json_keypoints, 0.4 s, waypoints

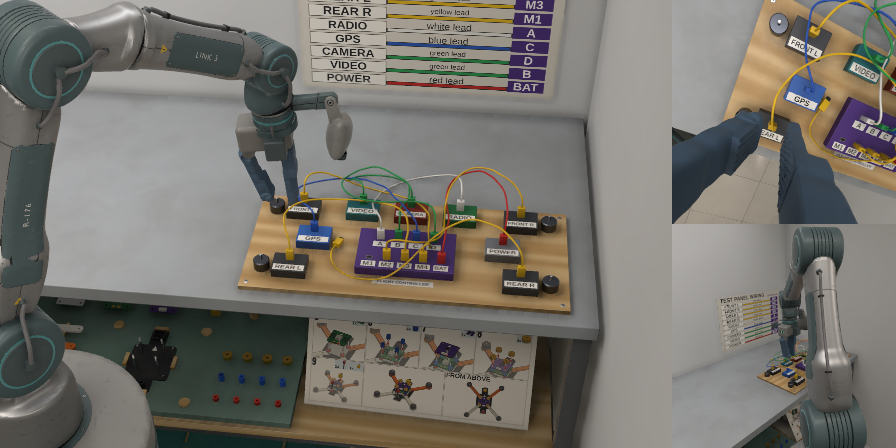R 271 -443 925, 1 -9 -100, -26 -96 8, 21. Base. Camera -1012 -236 1964, 74 -16 -65, -24 -97 -3
{"arm": {"points": [269.9, -432.2, 1044.6, 276.1, -422.8, 923.4, 265.4, -462.3, 926.7]}, "base": [0.0, 0.0, 0.000]}

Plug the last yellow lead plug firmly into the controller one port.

{"arm": {"points": [208.0, -450.3, 1017.2, 265.9, -457.3, 910.3, 254.7, -496.5, 914.7]}, "base": [0.1, 0.1, 0.000]}
